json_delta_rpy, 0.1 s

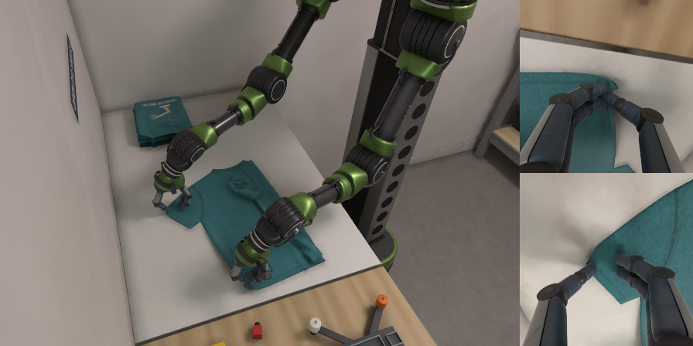R 735 -26 822, 0 0 -100, -100 7 0, 27, tips 0 -23 145, 12 21 147, -12 22 147. L 664 322 832, 11 -1 -99, 99 -12 11, 0, tips 0 3 140, 12 -6 143, -12 -6 143. Base. Camera 953 839 1791, -38 -62 -69, -86 50 2

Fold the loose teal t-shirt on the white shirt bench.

{"right": {"position": {"x": 0.0, "y": 0.0, "z": -2.0}}}
